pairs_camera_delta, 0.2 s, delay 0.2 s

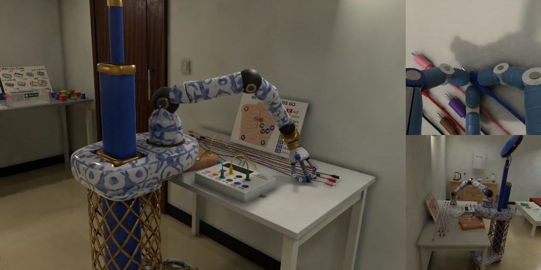R 459 199 1539, 34 93 -10, -63 30 72, 12, tips 0 -14 133, 13 7 133, -13 7 133. Base. Camera 614, 3 -96 -28

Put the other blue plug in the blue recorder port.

position x=-12 y=+4 z=-11 rotation rx=-1.0 ry=+0.2 rz=-1.2 grip=+13 thumb thumb_x=+0 thumb_y=-6 thumb_z=+0 index index_x=+5 index_y=+4 index_z=+0 middle middle_x=-5 middle_y=+5 middle_z=+0 | base forward=+0 left=+0 turn_left=+0.0
